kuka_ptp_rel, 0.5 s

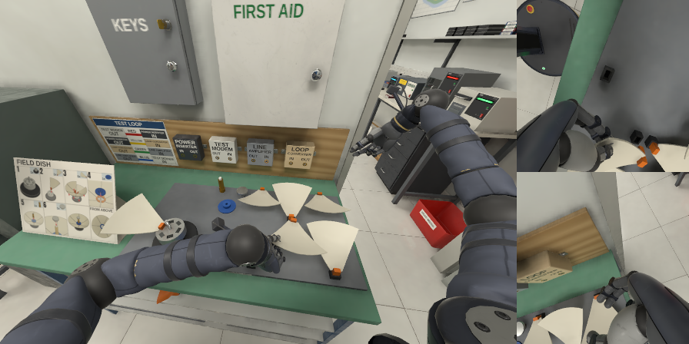R joints 61 69 -27 67 -96 96 -108, 553 -527 1151, 20 77 -60, 41 -62 -66, 41, tips 15 19 124, 23 75 125, 6 75 125, -10 40 66, -22 39 60. L joints 60 6 -81 115 -135 84 50, 392 -163 986, 53 -75 -40, 30 -27 91, 0, tips 15 -40 124, 24 -51 125, 7 -53 125, -10 -41 57, -22 -41 52. Torso joints 744. Base. Camera 133 -26 1469, 76 -24 -61, -30 -95 0

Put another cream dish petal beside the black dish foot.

R: GRIP(41.4)
L: PTP_REL {A1 0.93, A2 0.63, A3 1.19, A4 1.11, A5 1.49, A6 0.96, A7 -0.05}
L: GRIP(0.5)
L: SET_ring({ring_x -0.3, ring_y -1.2, ring_z -0.6})
